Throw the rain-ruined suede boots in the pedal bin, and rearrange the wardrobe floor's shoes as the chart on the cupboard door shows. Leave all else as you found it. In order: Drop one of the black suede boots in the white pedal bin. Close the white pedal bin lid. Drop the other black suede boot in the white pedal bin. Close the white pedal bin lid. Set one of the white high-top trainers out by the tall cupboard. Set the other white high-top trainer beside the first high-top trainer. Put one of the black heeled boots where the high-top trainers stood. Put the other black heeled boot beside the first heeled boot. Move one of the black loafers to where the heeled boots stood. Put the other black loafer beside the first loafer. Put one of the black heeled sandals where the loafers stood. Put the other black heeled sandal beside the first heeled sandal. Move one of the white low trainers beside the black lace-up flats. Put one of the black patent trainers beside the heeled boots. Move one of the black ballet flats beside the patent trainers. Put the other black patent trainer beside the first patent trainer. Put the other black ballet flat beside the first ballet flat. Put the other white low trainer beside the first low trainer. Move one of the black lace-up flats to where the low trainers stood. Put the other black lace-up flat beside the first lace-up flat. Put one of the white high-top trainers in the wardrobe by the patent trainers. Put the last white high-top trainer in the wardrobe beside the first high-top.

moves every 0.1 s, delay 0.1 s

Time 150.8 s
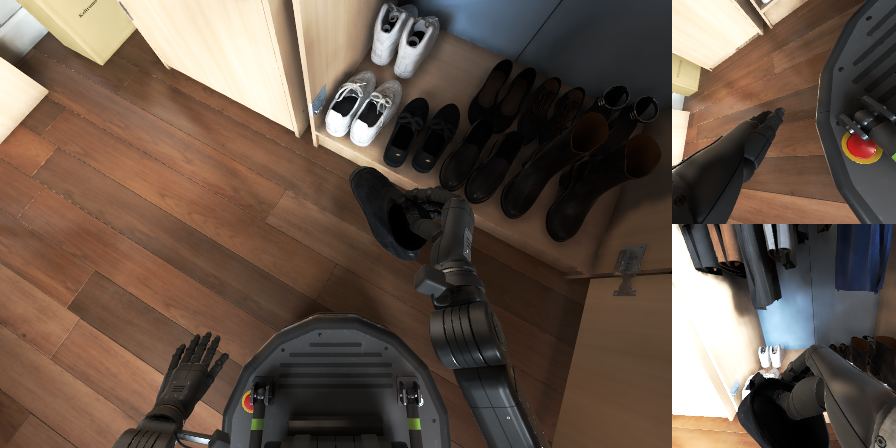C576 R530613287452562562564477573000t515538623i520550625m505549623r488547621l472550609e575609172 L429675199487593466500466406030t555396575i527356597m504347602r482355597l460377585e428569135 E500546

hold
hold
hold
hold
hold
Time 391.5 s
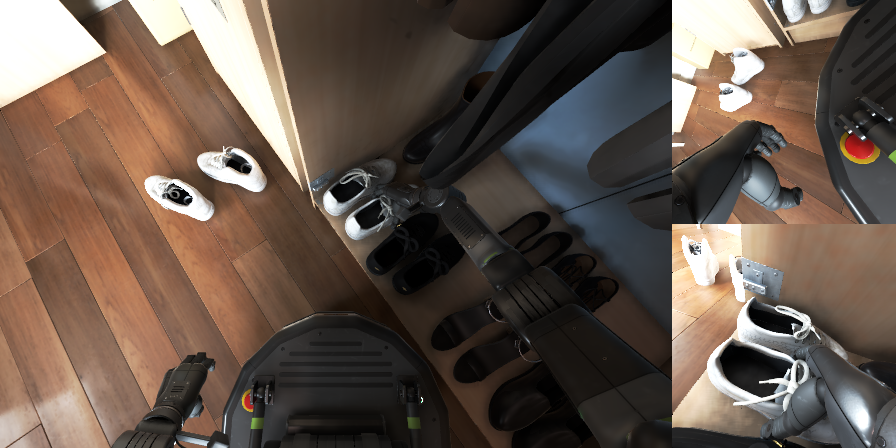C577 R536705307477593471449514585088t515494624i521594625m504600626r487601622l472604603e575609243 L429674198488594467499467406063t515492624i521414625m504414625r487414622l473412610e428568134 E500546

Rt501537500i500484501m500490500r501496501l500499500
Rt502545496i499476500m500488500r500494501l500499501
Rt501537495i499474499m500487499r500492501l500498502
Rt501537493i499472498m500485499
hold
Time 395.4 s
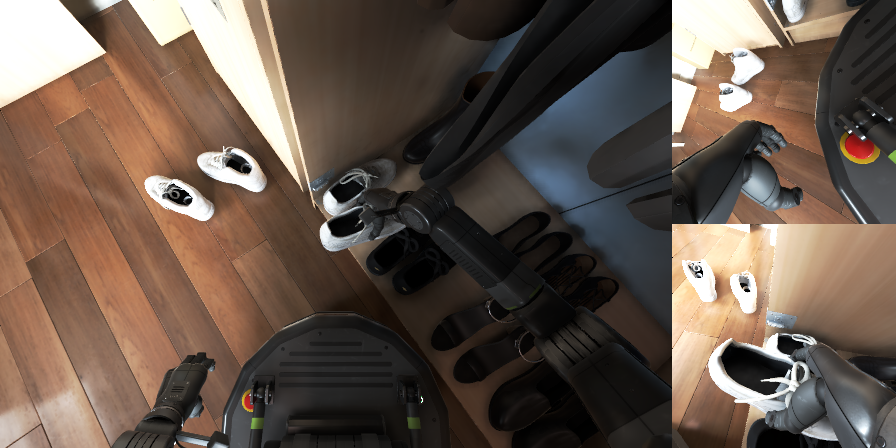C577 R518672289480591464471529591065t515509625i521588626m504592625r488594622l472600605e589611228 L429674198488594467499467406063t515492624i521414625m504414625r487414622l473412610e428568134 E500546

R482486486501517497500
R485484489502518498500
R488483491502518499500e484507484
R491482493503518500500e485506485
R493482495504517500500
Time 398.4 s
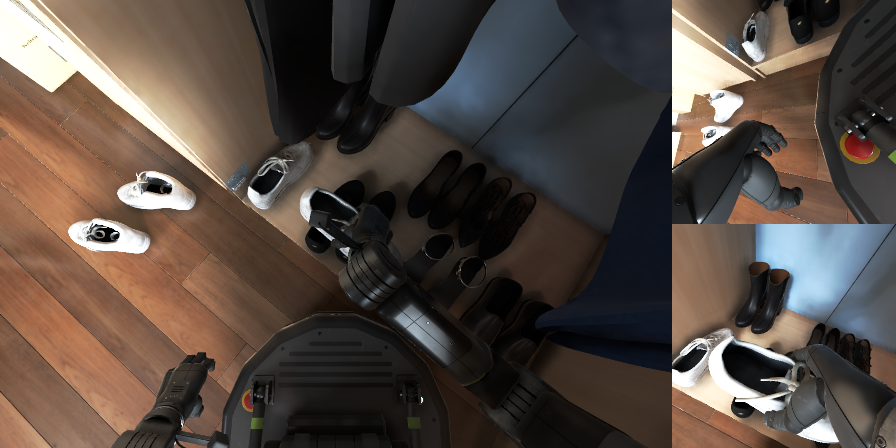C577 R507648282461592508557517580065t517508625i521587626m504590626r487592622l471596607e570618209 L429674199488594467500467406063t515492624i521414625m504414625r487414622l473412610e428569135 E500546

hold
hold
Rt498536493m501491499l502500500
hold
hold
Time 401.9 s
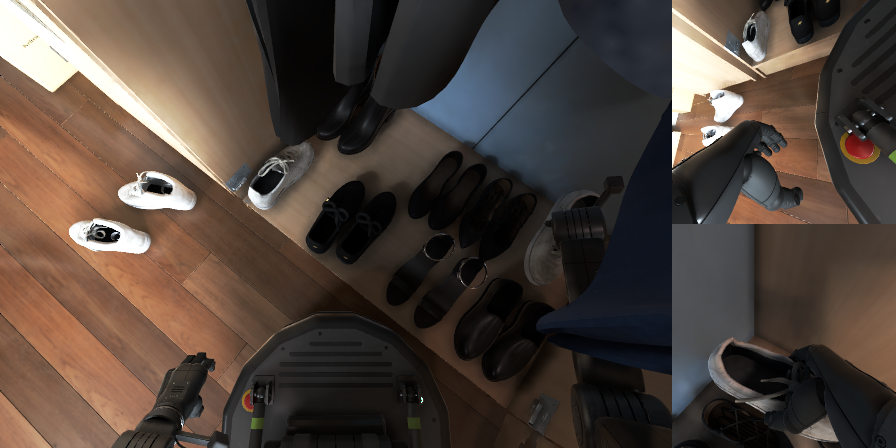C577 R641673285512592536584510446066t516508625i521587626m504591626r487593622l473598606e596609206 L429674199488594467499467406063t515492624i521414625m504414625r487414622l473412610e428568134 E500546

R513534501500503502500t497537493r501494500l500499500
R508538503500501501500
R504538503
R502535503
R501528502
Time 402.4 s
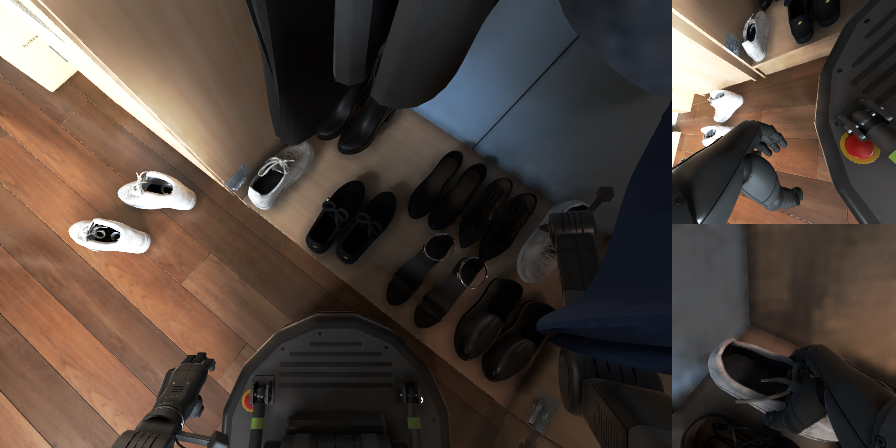C577 R648693286510593535580514441065t516508625i521587626m504591626r488593622l472598606e593610220 L429674198488594467499467406063t515492624i521414625m504414625r487414622l473412610e428568134 E500546

R501522502
R500514501
R500508501
R498503501
R496500503
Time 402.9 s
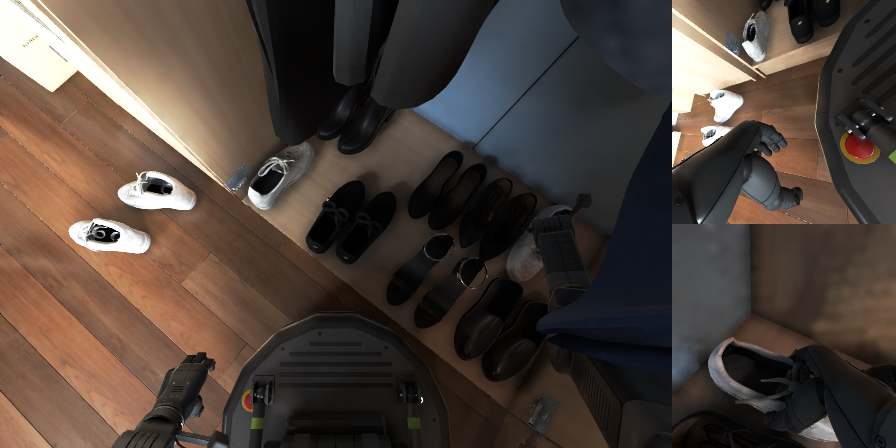C577 R648705287510593536580514441065t516508625i521587626m504591626r488593622l472598606e591608232 L429674198488594467499467406063t515492624i521414625m504414625r487414622l473412610e428568134 E500546

R495499503
R495500504t498528496i499483499m500494500r500495500l501500500
Rt499510500i500494500m500498500r500498500l500499500
Rt501499500i500501500m500501500r500501500l499500500
Rt501499500i500501500m500501500l499500500
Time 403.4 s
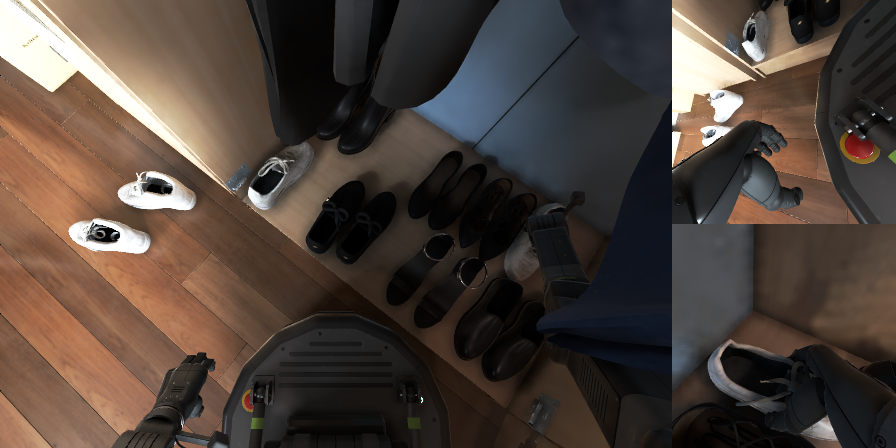C577 R647706288510593535580513442067t515507625i521587626m504591626r488594622l473599605e590608235 L429674198488594467499467406063t515492624i521414625m504414625r487414622l473412610e428568134 E500546

Rt501500500i500502500m500502500r500502500l499501499
Rt499500500i500502500m500502500r500502500l499502499
R500498499t499496500i500505500m500505500r500505500l499504498
R499493498t499495500i500506500r500505500l499504498
R499486497t499496500i500504500r500502500
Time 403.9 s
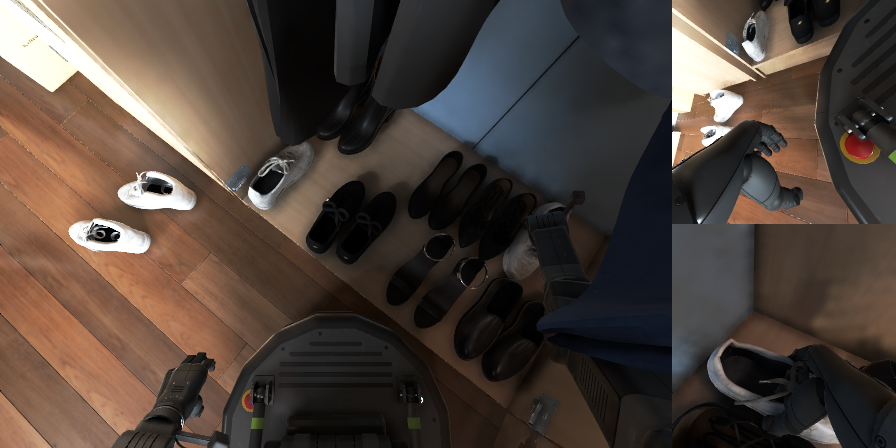C577 R646705289510593535580513442076t516502625i521592626m504595626r488597622l472601604e590608235 L429674198488594467499467406063t515492624i521414625m504414625r487414622l473412610e428568134 E500546

R499475497t499498500i500499500m500499499r500498500l500498501e508506468
R498467497m500497499r500496500l501493504
R497463497m500496500r500496500l501492504
R497461497t500507501i500498500m500499500r500496500
R498464497t500519501i500492501m500497500
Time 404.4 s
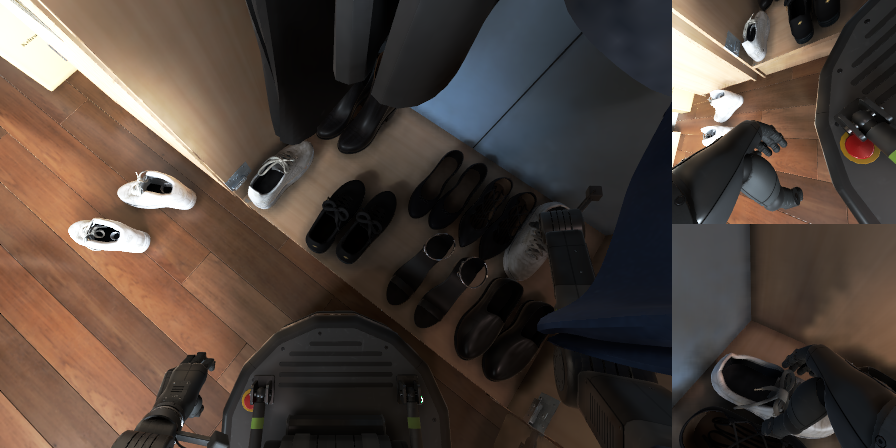C577 R645692287510593535580514441081t515498625i521593626m504595625r488596622l473597606e593610219 L429674198488594467499467406063t515492624i521414625m504414625r487414622l473412610e428568134 E500546

R499471498t500501500i500501500m500500499
R499483499t500507500i500496500m500496500
Rt500491499i500504499m500501500
Rt500494499m500501500
Rm500501500
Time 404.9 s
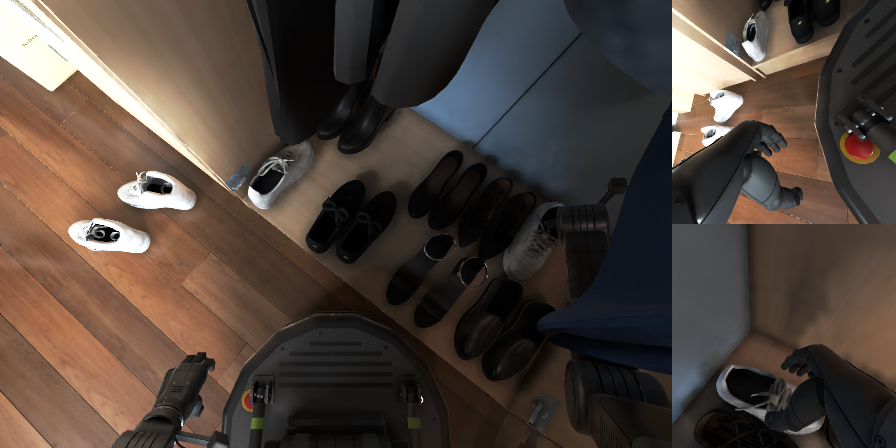C577 R645680286510593535580514441068t515508625i521589626m504592625r488594622l473595607e595610212 L429674198488594467499467406063t515492624i521414625m504414625r487414622l473412610e428568134 E500546

R499498499t500494499i500504500m500503500r500502500l499502499
R494496493t500492500i500507500m500507500r500507500l499505497
R489495487501501500500
R485494484m500504500
R484493483501501501500i500501500e498500478
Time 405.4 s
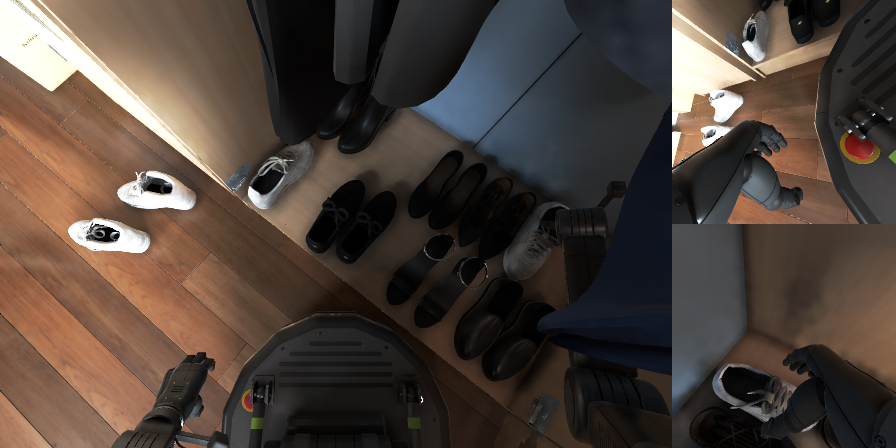C577 R642680283510593536580514441090t515494625i521599625m504599625r488600622l473596607e594610209 L429674198488594467499467406063t515492624i521414625m504414625r487414622l473412610e428568134 E500546

R485493483
R486493483501501500500
R485493483501502500500
R487493484
R492495490
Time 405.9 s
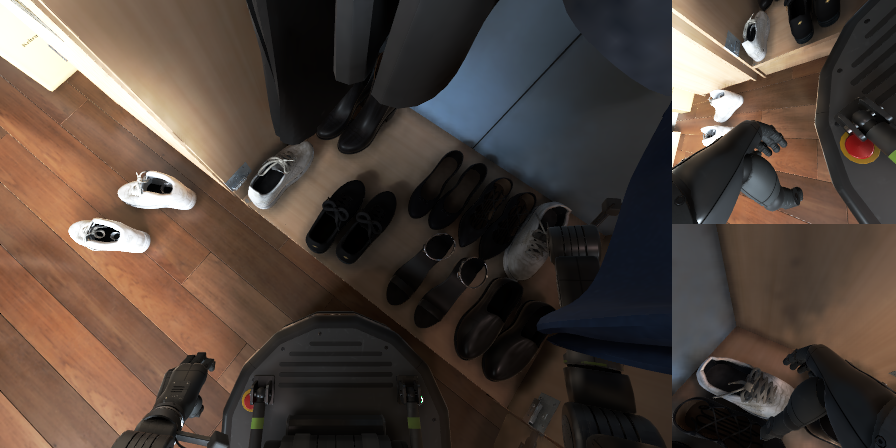C577 R634676275510592537578516440091t515494625i521600625m504600625r488601622l473596606e592611197 L429674198488594467499467406063t515492624i521414625m504414625r487414622l473412610e428568134 E500546

hold
hold
hold
hold
B501501501
B504507505
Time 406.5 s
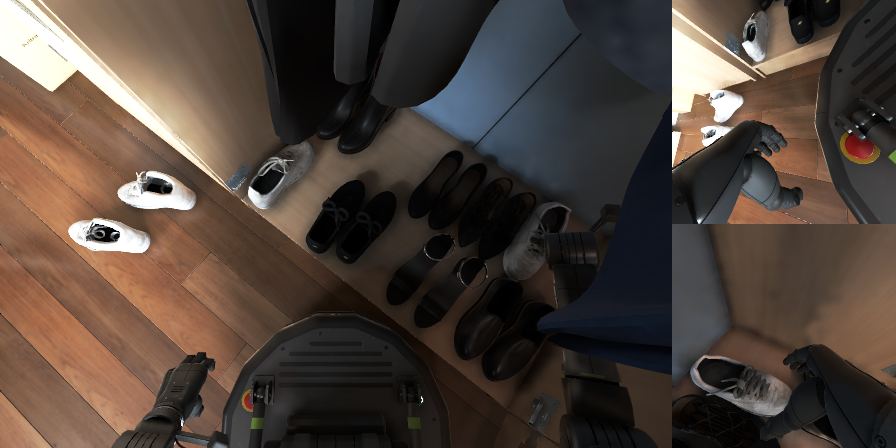C577 R632675272510592537578516439091t515494625i521600625m504600625r488601622l473597606e591611195 L429674198488594467499467406063t515492624i521414625m504414625r487414622l473412610e428568134 E500546

B511520512
B519533521
B524544527
B527549531
B527550532
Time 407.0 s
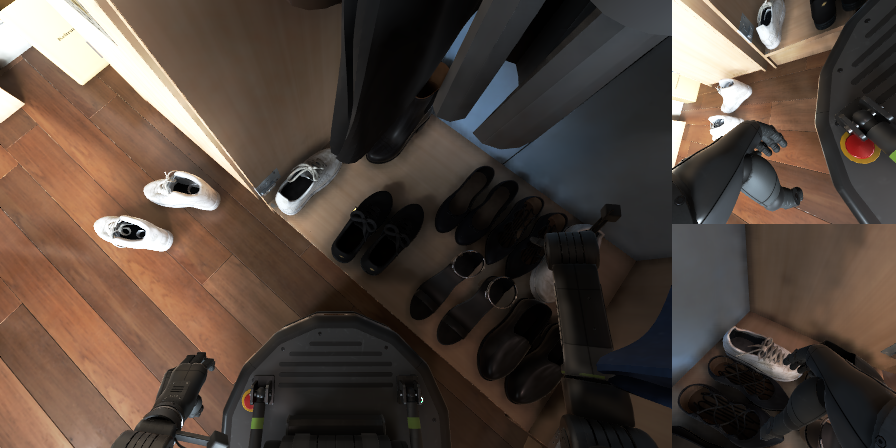C577 R632675272510592537578516439091t515494625i521600625m504600625r488601622l473597606e594610192 L429674198488594467499467406063t515492624i521414625m504414625r487414622l473412610e430568134 E500546

B525545529
B520537523
B514525516
B507511508
B507505505
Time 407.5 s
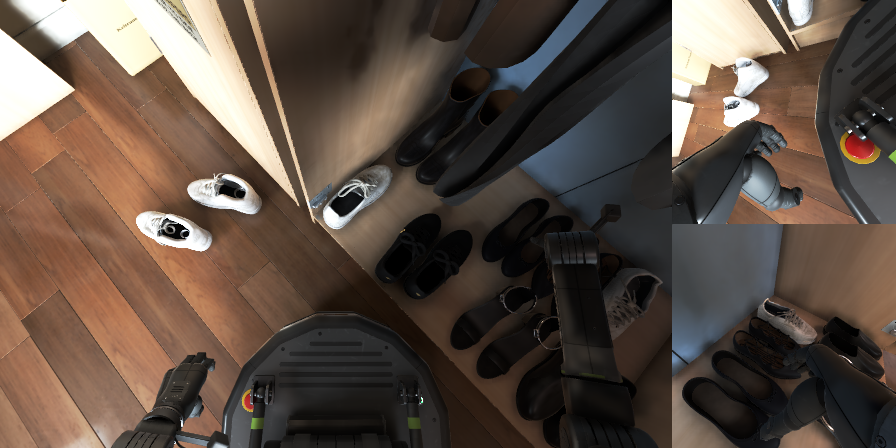C577 R633675272511592537578515439091t515494625i521600625m504600625r488601622l473597606e593610194 L430674198489594467499467406063t515492624i521414625m504414625r487414622l473412610e430568134 E500546

B517508510
B532516519
R498499502 B543523527
B550527530
B551528531
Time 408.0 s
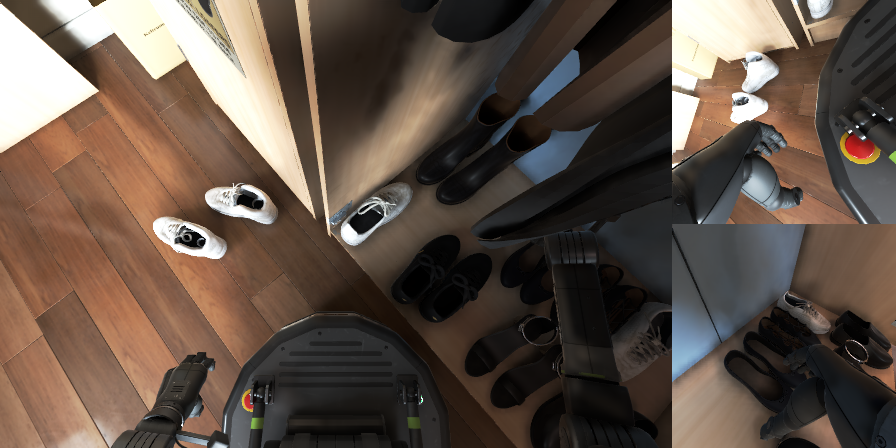C577 R632676272510592537578516439091t515494625i521600625m504600625r488601622l473597606e592611191 L429674199488594467499467406063t515492624i521414625m504414625r487414622l473412610e429568132 E500546

B547525529
B538521524
B527515517
B514507509
hold
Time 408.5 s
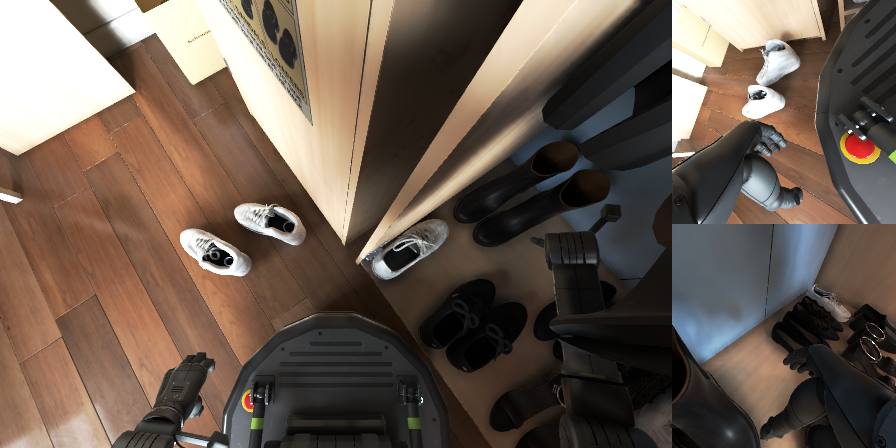C577 R633675271511592537578515439091t515494625i521600625m504600625r488601622l473597606e592610193 L430674198489594467499466406063t515492624i521414625m504414625r487414622l473412610e429568133 E500546

hold
hold
hold
hold
hold
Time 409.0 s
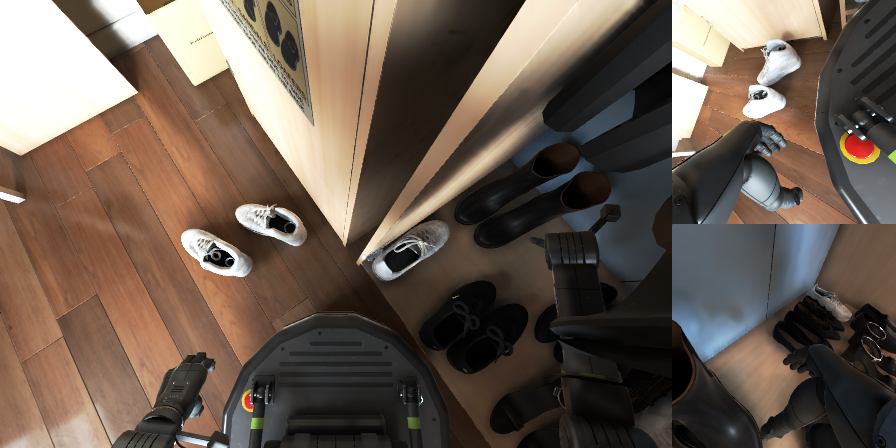C577 R632675272510592537578516439091t515494625i521600625m504600625r488601622l472598606e591611195 L429674198488594467499467406063t515492624i521414625m504414625r487414622l473412610e428568134 E500546

hold
R498501491498501503500
R495503482497502506500
R493503475496502508500
R492503472495502509500
R489503467493503511500
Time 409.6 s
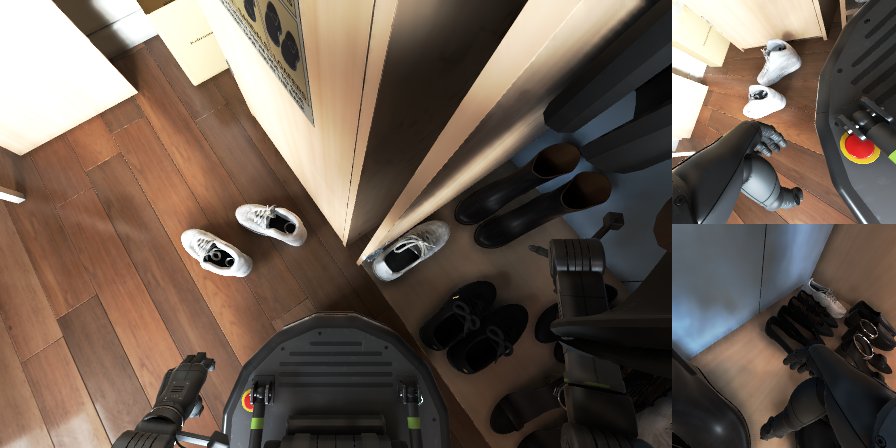C577 R630677266504594533575519437091t515494625i521600625m504600625r488601622l472598606e591610191 L429674198488594467499467406063t515492624i521414625m504414625r487414622l473412610e428568134 E500546

R487503463492504512500e501494482
R486501461490504513500
R485499460490503513500
R483497460490503513500
R482496461489504513500
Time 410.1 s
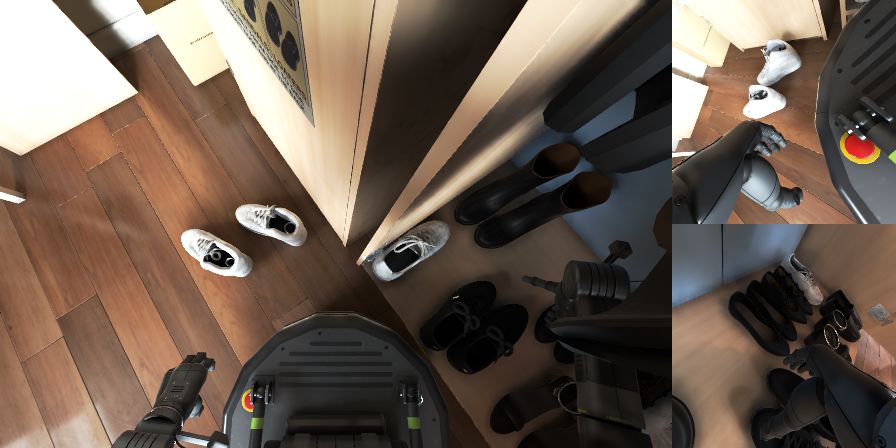C577 R623678246485597519566524429091t515494625i521600625m504600625r488601622l472598605e590607181 L429674199488594467499467406063t515492624i521414625m504414625r487414622l473412610e428568134 E500546

R483499464489503512500
R484503469490502511500e500496491
R486508475492502509500e500497495
R489511481493502507500
R491515486495502506500
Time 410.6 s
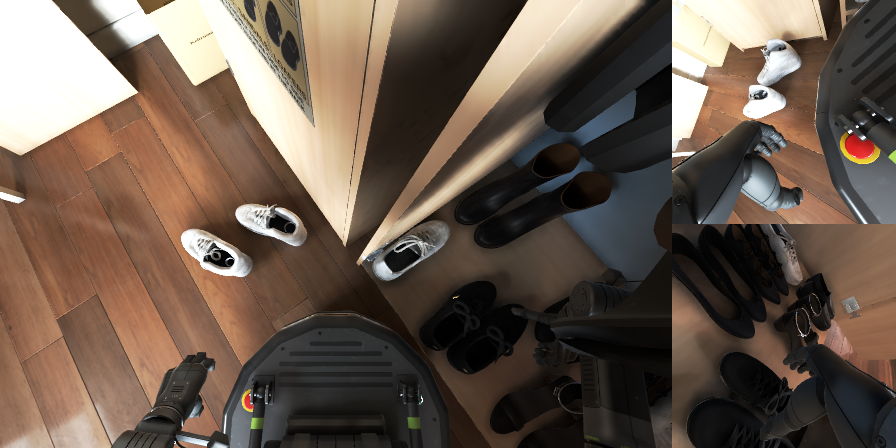C577 R614679227466594503557524422091t515494625i521600625m504600625r488601622l472598605e589605175 L429674199488594467499467406063t515492624i521414625m504414625r487414622l473412610e428568134 E500546

R494517491497501504500
R496519497498501502500
R498518500
R499511501
R500503500
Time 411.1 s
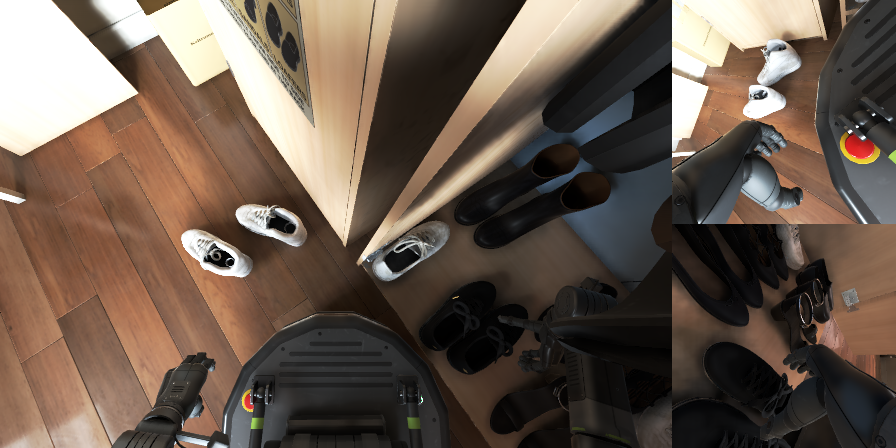C577 R610689223459591499554523419091t515494625i521600625m504600625r488601622l472598605e587607178 L429674199488594467499467406063t515492624i521414625m504414625r487414622l473412610e428569134 E500546

hold
hold
R501506499t500499500i500501500m500501500l500502499
R501514497
R500521495
